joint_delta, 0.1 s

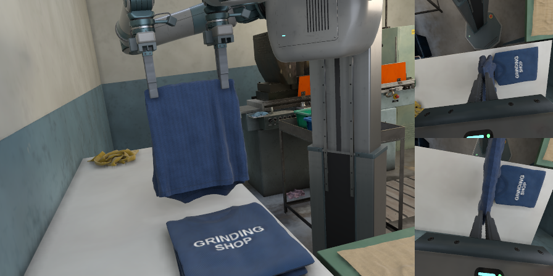R joints 71 60 -64 131 -90 103 -81, 456 -302 1210, -1 0 -100, 50 86 -1, 9. L joints 86 -18 -86 114 89 -96 102, 273 -194 1209, 0 -1 -100, 50 87 -1, 8. Torso joints 941. Base. Camera 995 497 1287, -66 -72 -23, -72 69 -11

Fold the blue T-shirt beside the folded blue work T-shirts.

R500500500500500499500499 L501499500497504498498496 B499499500
